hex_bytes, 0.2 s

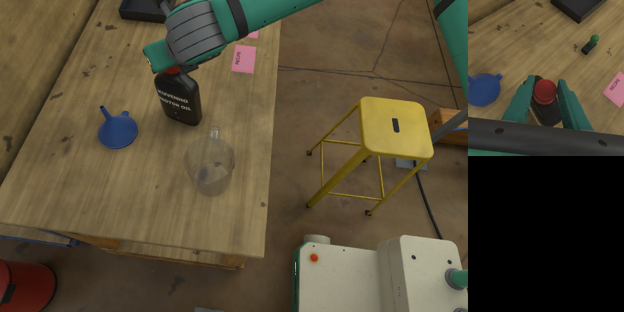R -137 489 493, -33 75 57, 86 0 51, 38. Camera 1577, 3 90 44, 100 -3 0

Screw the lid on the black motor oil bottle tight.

7FC8057FE7127FB924C89
